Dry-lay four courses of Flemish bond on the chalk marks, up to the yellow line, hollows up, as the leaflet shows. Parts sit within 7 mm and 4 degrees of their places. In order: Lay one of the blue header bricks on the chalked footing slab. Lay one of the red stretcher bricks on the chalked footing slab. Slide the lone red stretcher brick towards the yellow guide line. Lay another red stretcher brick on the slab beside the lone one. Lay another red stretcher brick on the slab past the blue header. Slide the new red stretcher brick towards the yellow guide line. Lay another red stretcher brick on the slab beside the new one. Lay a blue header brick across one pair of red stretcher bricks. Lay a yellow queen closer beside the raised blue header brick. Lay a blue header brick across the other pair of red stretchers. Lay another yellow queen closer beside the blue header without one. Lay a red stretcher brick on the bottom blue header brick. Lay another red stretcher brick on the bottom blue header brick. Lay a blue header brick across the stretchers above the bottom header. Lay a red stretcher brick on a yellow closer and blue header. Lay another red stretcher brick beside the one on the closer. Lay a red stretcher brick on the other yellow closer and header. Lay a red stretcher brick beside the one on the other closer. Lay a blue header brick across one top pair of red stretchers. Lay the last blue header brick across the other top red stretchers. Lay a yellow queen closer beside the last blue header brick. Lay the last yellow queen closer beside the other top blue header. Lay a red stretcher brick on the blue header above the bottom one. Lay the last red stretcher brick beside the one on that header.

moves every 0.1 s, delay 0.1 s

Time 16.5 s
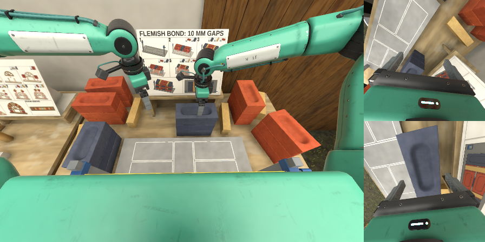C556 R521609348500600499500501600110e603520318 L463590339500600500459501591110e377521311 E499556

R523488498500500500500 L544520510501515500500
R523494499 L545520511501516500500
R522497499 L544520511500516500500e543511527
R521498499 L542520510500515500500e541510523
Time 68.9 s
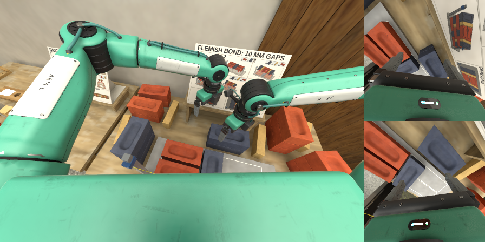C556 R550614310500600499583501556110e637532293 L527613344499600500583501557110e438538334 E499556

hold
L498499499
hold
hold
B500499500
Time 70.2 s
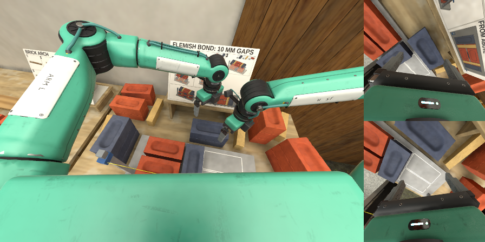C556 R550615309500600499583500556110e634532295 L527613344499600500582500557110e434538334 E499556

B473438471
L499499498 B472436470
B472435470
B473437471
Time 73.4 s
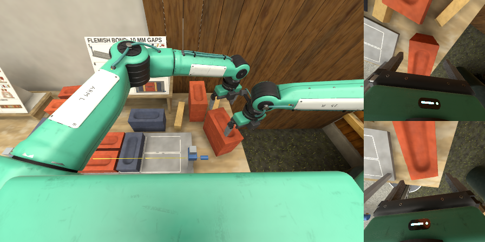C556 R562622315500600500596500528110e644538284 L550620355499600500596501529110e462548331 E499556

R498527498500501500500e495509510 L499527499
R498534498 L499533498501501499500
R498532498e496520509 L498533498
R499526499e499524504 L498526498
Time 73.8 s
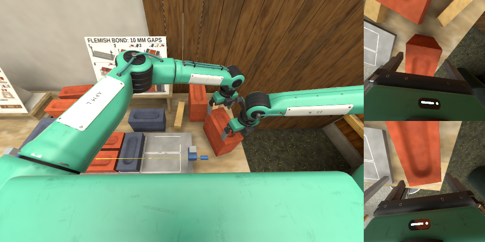C556 R561633315500600499596500527110e643541287 L549632355499600500596500528110e463554331 E499556

R499518499 L499517499
R499512499 L500512498e506506498
Le506502499
R499501499 L499500499500500500500
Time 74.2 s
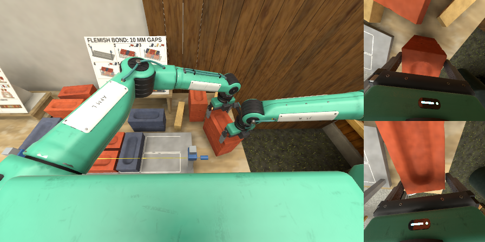C556 R561640315500600499596500527110e642548289 L549639355500600501596500528110e463558330 E499556

hold
R499498499500500500460 L499498499500500500460
R499499499500500500460 L499499499500500500460
R499499499500500500460 L500499499500500500460
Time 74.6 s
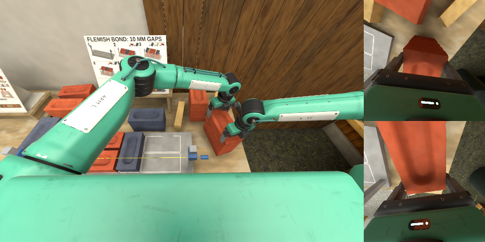C556 R561639315500600499596500527103e642547289 L549638355499600500596501528102e464557330 E499556

R499499499500500500490 L500499499500500500490
R499499499500500500490 L500499499500500500490
R499499499500500500490 L500499499500500500490
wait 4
R499491499 L499491499
R497482499500499500500 L496483498500499500500
R489474498501495500500 L483474496500495500500
R478469496501490500500 L467472492501491499500
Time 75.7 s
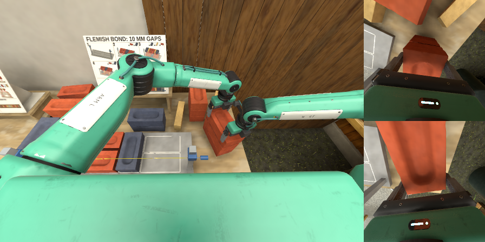C556 R560636314500600498596501529103e642546287 L548635354499600500595501530102e462556330 E499556

R469475496501487500500 L453475489501487499500e455478509
R465484497501484500500 L446484488500484500500e452483507
R465492498501483500500 L446492487500484500500e452488504
R466496498501483501500e471494530 L447495487500484500500e451489500
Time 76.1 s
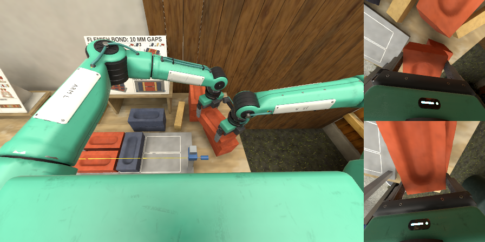C556 R549629314500600499589500546103e636543296 L529629351499600501588500548102e445548334 E499556

R465497498501483501500 L447496485500484500500e450490498
R464497498501483501500 L447497484500483499500e451493496
R463499498500483500500 L447499483499483499500e449494493
R462499499501483501500 L447499484500484499500e453495491
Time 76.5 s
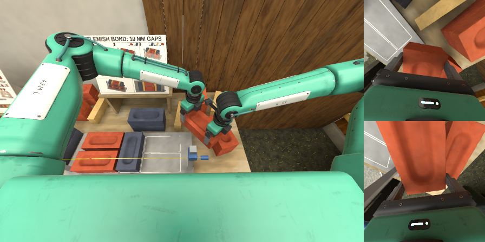C556 R535630314501600499575500566103e623541309 L507629345499600501574500567102e424544334 E499556

R462500499501483501500 L448499483500483499500e453496488
R461500500501482501500 L448499482500483500500e450495485
R460502500500482501500 L448501480499482499500e450499482
R460502500500482501500 L449502480500482499500e453500480
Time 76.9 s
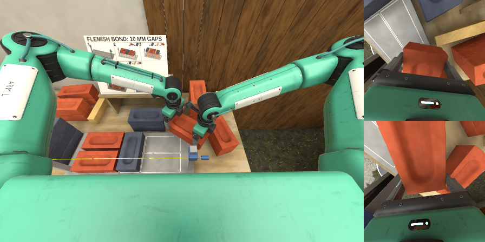C556 R520631315500600499557500582103e607541321 L486631339499600501556500583102e404541329 E499556

R460504500501482501500 L451504479500482499500e455502478
R460506498501482501500 L452506477500482500500e455502476
R463509495500482501500 L456508473500482500500e458505475
R466511491500481501500 L460510468500482500500e460507474
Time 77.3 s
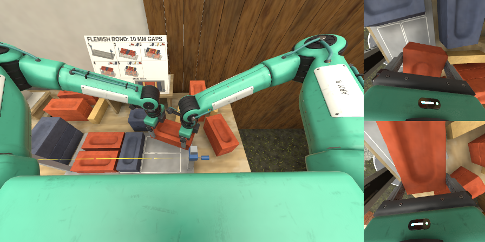C556 R504636316501600499534500594103e590544328 L465635330499600501533500594102e384542321 E499556

R472511485500482501500 L469511463500482499500e467510476
R479510482500483501500 L477510460500484499500e473511479
R487508482500486501500 L486507465500487499500e483511485
R493505485500490501500 L493504473500490500500e489509491
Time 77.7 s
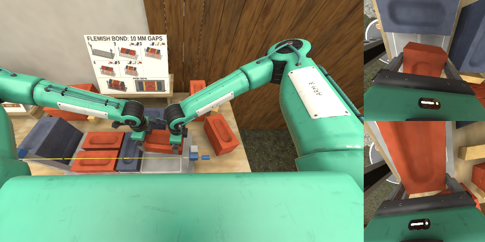C556 R493641311501600499510501599103e576548332 L452641316499600501509499600102e371546311 E499556

R497502489500493501500 L498501481500493500500e494506495
R499500493500495501500 L500500488e496503497
L501498495500498499500e498499498
L502496497
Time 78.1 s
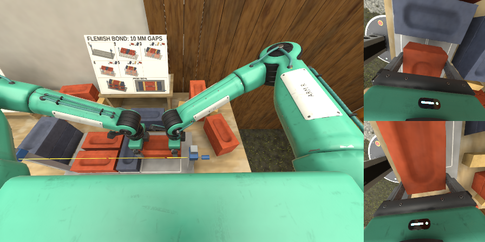C556 R491643308501600499502501600103e572550333 L450643309498600501501499600102e367549309 E499556

hold
R501496498
R501497498 L502497499
R501504498 L502504499
R502513498 L503513499
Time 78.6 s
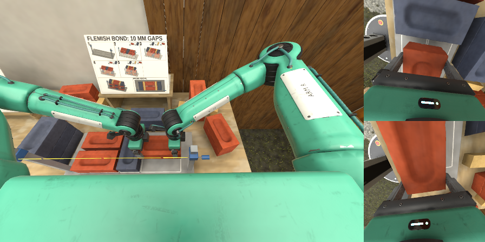C556 R491644307501600499502501600103e571551333 L450643309499600501500499600102e367550309 E499556

R502525498 L503525499
R501533499 L503533499
R499533498 L501532499e502528500
R497525498 L499524499e498526495
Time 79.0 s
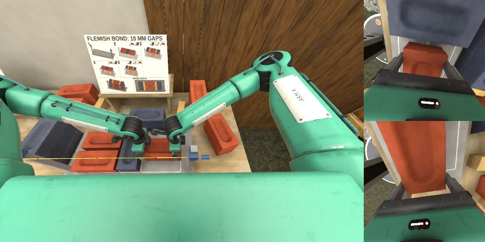C556 R491654307501600499502501600103e570558333 L450654309499600501500499600102e369556311 E499556

R497515498 L499515499e498518495
R499512498501499501510 L501511498501500500510
R500506499501499501503 L502504499501500500503
hold
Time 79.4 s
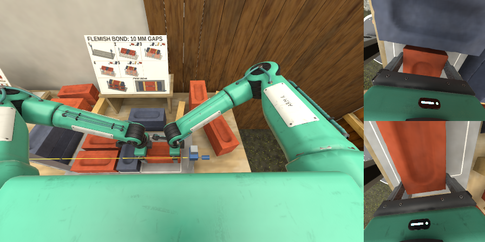C556 R491664307501600500501500600102e568565333 L449664309499600501500499600109e369565309 E499556

hold
hold
hold
R502501499
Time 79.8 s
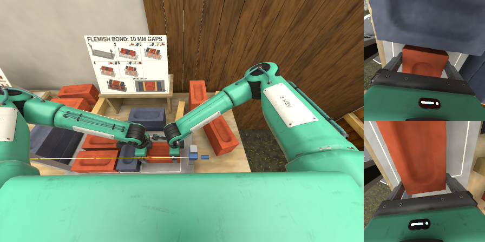C556 R490664308500600500501500600106e568566333 L449664310499600501500499600105e369566310 E499556

L501499499
hold
hold
hold
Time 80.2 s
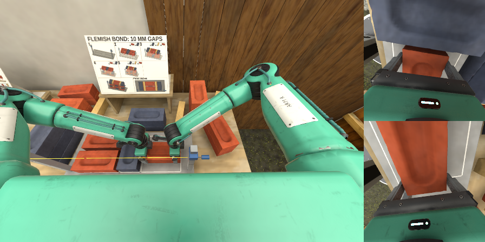C556 R490665307500600500501500600106e568566333 L449664310499600501500499600105e369566310 E499556

hold
hold
R502499500 L502498499
R503499500 L503498500
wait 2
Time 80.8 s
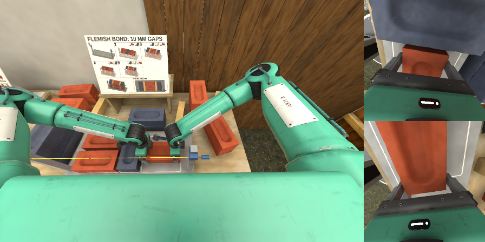C556 R491665308500600500501500600106e568566333 L450664310499600501500499600105e369566310 E499556

hold
R501482499 L501483499
R501466500 L500467501
R503461503 L496459509500503500500
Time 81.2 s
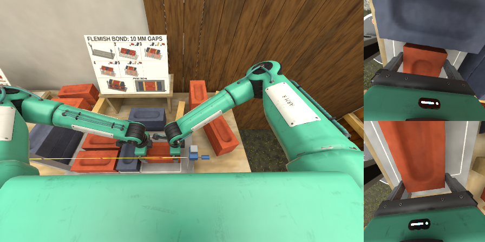C556 R491658308500600500501500600106e570561333 L450658310499600501500499600105e368562309 E499556

R506468505e511474501 L491462521500507501500
R504476504 L492468534500512501500e496471498
R499482500500499500505 L497472544499515500500e502473502
R494488497 L505476548500518500500e510477510
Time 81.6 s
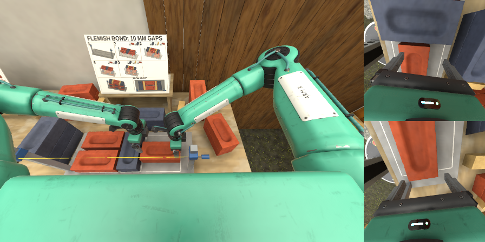C556 R492648310500600500500500600110e572553334 L447644323499600501516499599105e365551308 E499556

R491493495 L511480547500519500500
R485495495 L519481544500519501500
R480496496 L525483541500519500500
R475497497 L530484538501519500500
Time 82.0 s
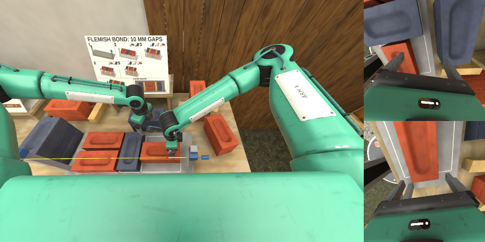C556 R487646308500600500500500600110e568552334 L453637339499600500539500592105e371546312 E499556

R474498498 L532485536501519500500
R475498497 L532486531501518500500e533494521
R478498498500501500500 L529487526500515500500
R483498499 L523489519500512500500
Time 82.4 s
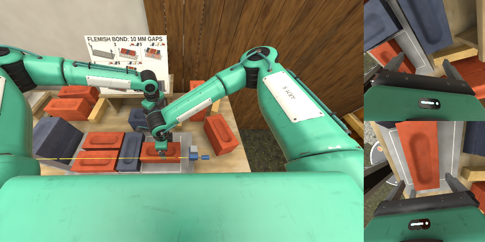C556 R475645308500600500501500600110e556554334 L467631355499600500564500577105e387543323 E499556

R488499499 L516493513500508500500
R492499499 L510496508501505500500
R495499499 L507497505501503500500
hold
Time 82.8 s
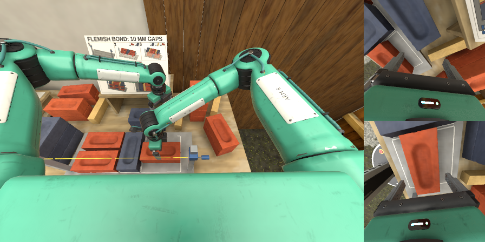C556 R471645308501600500501500600110e552555334 L472629359499600500571500571105e392543325 E499556

hold
L501499499
hold
R501500499
R501507499
R500515499
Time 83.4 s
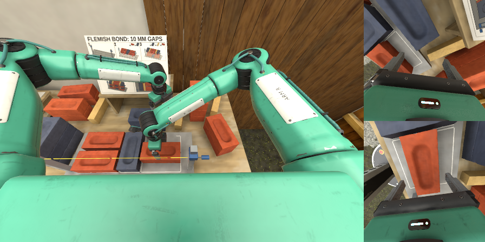C556 R471645308500600500501500600110e552555334 L472629359499600500571500571105e392543325 E499556

R500526499500501501500
R500533500
R500532500
R501526499500500500500
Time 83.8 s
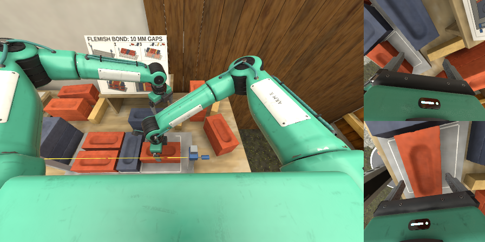C556 R470657308500600500502500600110e550564333 L472629359499600500571500571105e392543325 E499556

R501518499
R501512499
R500506499
hold
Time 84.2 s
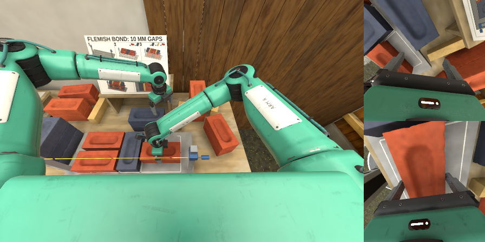C556 R470664308500600500502500600110e550567333 L472629359499600500571500571105e392543325 E499556

hold
R501498499500500500460
R501499499500500500460
R501499499500500500460
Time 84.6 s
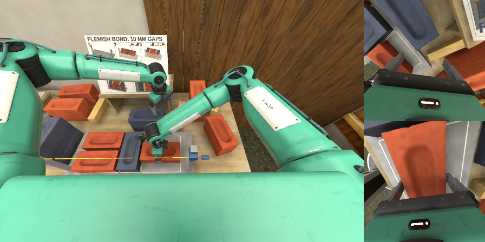C556 R470664308500600500502500600107e550568333 L472629359499600500571500571105e392543325 E499556

R501499499500500500490
R501499499500500500490
R501499499500500500490
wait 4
R501499490
R501498481
R501498470500499500500
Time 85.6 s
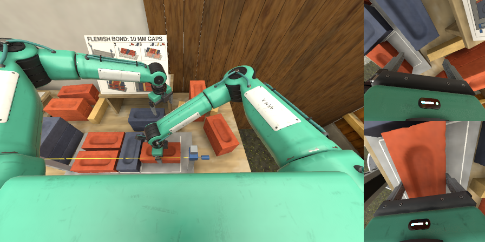C556 R470664305500600500503500600103e549568332 L472629359499600500571500571105e392543325 E499556

R501498467e489502498
R501497471
R501497481500499500510
R500497490500499500503
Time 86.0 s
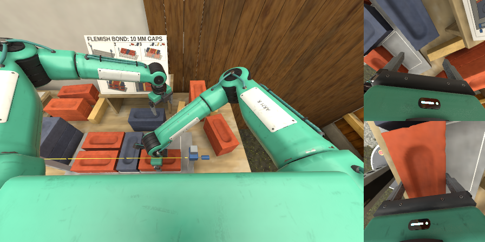C556 R470664296500600500501500600110e546569332 L472628359499600501571500571105e392543325 E499556

L501499499
R501499495
hold
hold
hold
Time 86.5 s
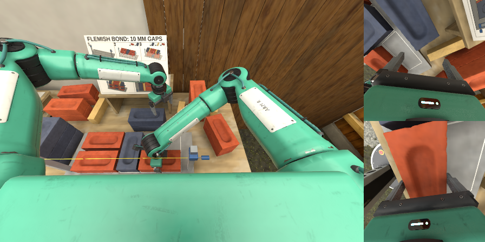C556 R470664295500600500501500600108e545569331 L472629359499600500571500571105e392543325 E499556

hold
R501484495 L501499499500500500505
R502470496499500500500 L502499499
R509463506500504500500 L509497499500502500500
R520468518500508500504 L519496500500504500500
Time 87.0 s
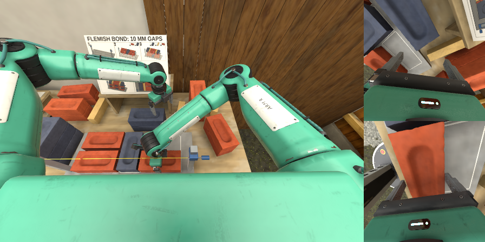C556 R470658295500600499501501600106e547565332 L472629359499600500571500571110e392543325 E499556

R532476528500513500500 L530496501500505500500e525501511
R540483532500517500500 L537496502500506500500e530499512
R544487530500519500500 L540495502500508500500e536499513
R545488525500520500500 L541494502500508500500
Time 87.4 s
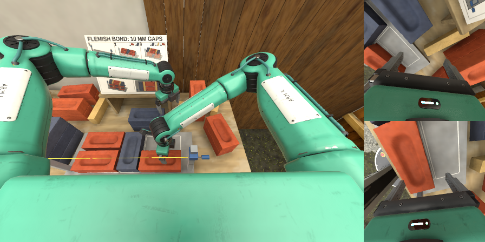C556 R482647305500600500518501598110e563557334 L483627360500600500575500566110e401543329 E499556

R546490519500520500500e552488493 L541494501501507500500
R547491514500520500500e553489490 L541495501501507500500
R548492508500519499500e551490487 L541496501500508500500
R550492504500519499500 L541497501500508500500
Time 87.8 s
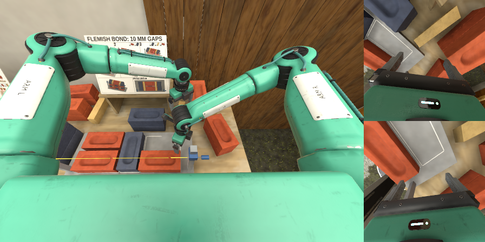C556 R501643313499600499546501589110e585552331 L500626361499600500582500557110e416543333 E499556

R552492499500519499500 L541499500500508500500
R552491497500520500500 L541499500501508500500e538506503
R553493495500520500500 L542501498501508499500e541506502
R553494496500519499500 L541503497501507499500e540507500
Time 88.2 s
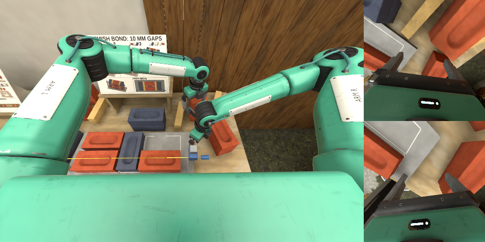C556 R525639313499600500572501570110e614548318 L519625361499600500589501545110e436546335 E499556

R552494497500519499500 L541508495500507500500
R550494500500519499500e547495459 L541511493500507500500
R548495502500519499500e543494458 L540513491500507499500
R543495504500517500500 L537513490501507499500
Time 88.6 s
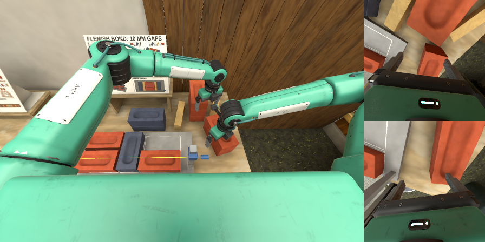C556 R547637312499600500588501547110e634546300 L537629359499600500593501536110e453551333 E499556

R534496504500514500500 L529512490501505500500
R525496504500510499500 L522508492501504500500
R515497503500507499500 L513505494
R508498502500504499500 L508503496500501499500
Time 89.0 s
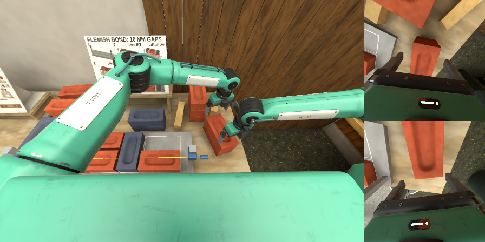C556 R559636314499600500595501531110e641547289 L547634356499600500596501530110e461555331 E499556

R503499501
R500499500500501500500
hold
R499499499500500500500
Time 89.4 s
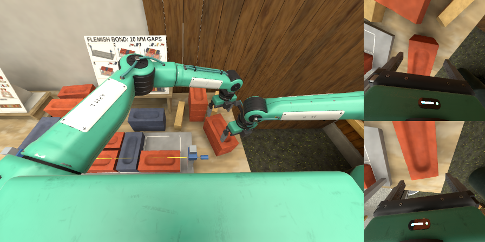C556 R562636315499600500596501527110e643547287 L550635355499600500596501529110e464556330 E499556

hold
hold
R498499499 L498499499
R497499499 L497499498
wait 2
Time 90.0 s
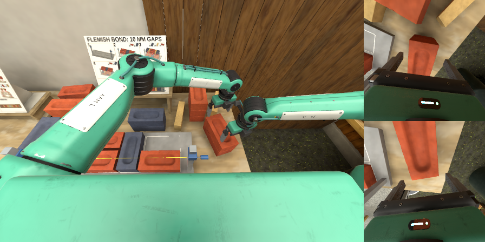C556 R561636315499600499596501527110e643547287 L549635355499600500596500529110e463556331 E499556

hold
R499506498 L499506499
R499515499 L499515499
R499527499e494510509 L499527499e507516497
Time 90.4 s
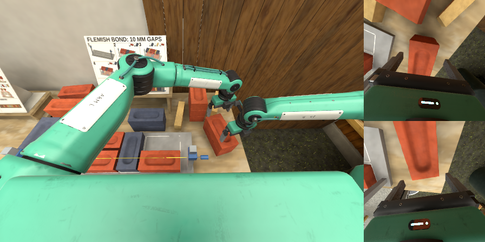C556 R561637315499600499596501527110e643548288 L549636355499600500596500529110e463556331 E499556

R499533499e493513511 L499533500e508518496
R499532499e494514510 L499532500
R499526499 L499525500
R499518499 L499518498
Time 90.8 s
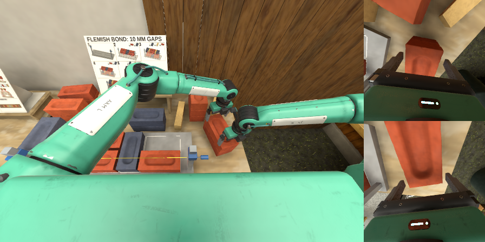C556 R561649315499600499596501527110e640552291 L549648355499600500596501529110e465563329 E499556

R499511499 L499511499
L499505499
R500501499 L499501499
hold
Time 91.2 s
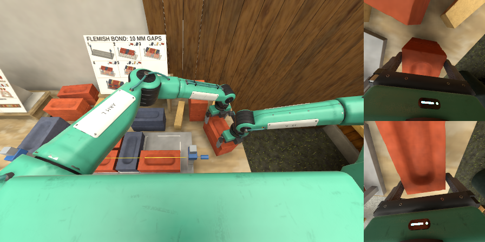C556 R561655315499600499596501527110e639555293 L549654355499600500596501529110e466567329 E499556

R499499499500500500460 L499499499500500500460
R499499499500500500460 L499499499500500500460
R499499499500500500460 L500498499500500500460
R499499499500500500490 L500498499500500500490
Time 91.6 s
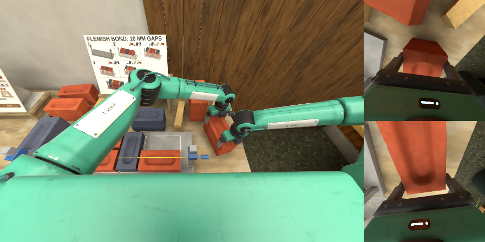C556 R561655315499600499596501527103e640555293 L549654355499600500596501529102e467567329 E499556

R499499499500500500490 L500498499500500500490
R499499499500500500490 L500498499500500500490
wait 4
R499491499500499500500 L500490499
R497482499500498500500 L497482498500499500500
R490473498501494500500 L484472495501495500500
